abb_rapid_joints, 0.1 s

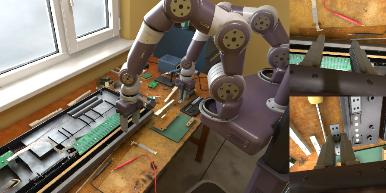R joints -22 43 38 83 0 17 -80, 415 -48 813, 0 0 -100, -98 -20 0, 15. L joints 43 7 44 104 0 24 -33, 285 401 948, 0 0 -100, -17 98 0, 50. Torso joints 754. Base. Camera -272 793 1553, 63 -52 -57, -62 -79 4
T_ROB_R: MoveAbsJ [-21.6,42.6,37.7,82.9,0.0,16.8,-79.6], vmax, fine, tool0;
T_ROB_R: g_MoveTo 15.2;
T_ROB_L: MoveAbsJ [43.2,7.4,44.3,104.4,-0.2,23.9,-33.0], vmax, fine, tool0;
T_ROB_L: g_MoveTo 50.3;
Set_torso [753.8];
Set_base [0.0,0.0,0.0];

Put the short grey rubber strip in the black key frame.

T_ROB_R: MoveAbsJ [-21.7,42.4,38.0,83.2,0.0,16.4,-79.5], vmax, fine, tool0;
T_ROB_R: g_MoveTo 11.3;
T_ROB_L: MoveAbsJ [43.2,7.4,44.3,104.4,-0.2,23.9,-32.9], vmax, fine, tool0;
Set_base [0.0,-0.1,0.0];
